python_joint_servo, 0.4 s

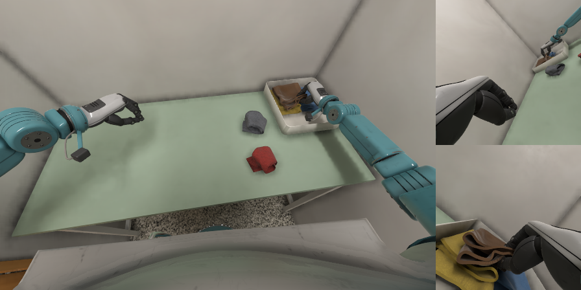R joints 33 44 -27 68 52 -9 0, 661 -424 869, 60 6 -80, 80 1 60, 5, tips 14 30 125, 22 48 125, 4 50 127. L joints 27 68 -30 125 62 -30 6, 480 211 986, 36 -30 -88, -67 57 -47, 0, tips 13 -42 123, 22 -50 125, 4 -50 126. Torso joints 309. Base. Head -5 58. Camera 136 -6 1350, 53 -5 -85, -9 -100 0
right.servo_j([0.583, 0.766, -0.463, 1.193, 0.903, -0.154, 0.002])
right.gripper.move(0.005)
right.move_thumb(0.014, 0.030, 0.125)
right.move_index(0.022, 0.048, 0.125)
right.move_middle(0.004, 0.050, 0.127)
left.servo_j([0.470, 1.186, -0.530, 2.185, 1.084, -0.523, 0.113])
left.gripper.move(0.000)
left.move_thumb(0.013, -0.042, 0.123)
left.move_index(0.022, -0.050, 0.125)
left.move_middle(0.004, -0.050, 0.126)
torso.move(0.309)
base.move(0.000, 0.000, 0.000)
head.move(-0.086, 1.014)

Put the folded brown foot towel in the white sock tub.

right.servo_j([0.632, 0.828, -0.597, 1.170, 1.018, -0.087, -0.011])
right.gripper.move(0.000)
right.move_thumb(0.019, 0.069, 0.108)
right.move_index(0.018, 0.027, 0.114)
right.move_middle(0.006, 0.036, 0.118)
left.servo_j([0.471, 1.186, -0.530, 2.185, 1.084, -0.524, 0.113])
left.move_thumb(0.015, -0.044, 0.123)
left.move_index(0.022, -0.048, 0.125)
left.move_middle(0.005, -0.050, 0.124)
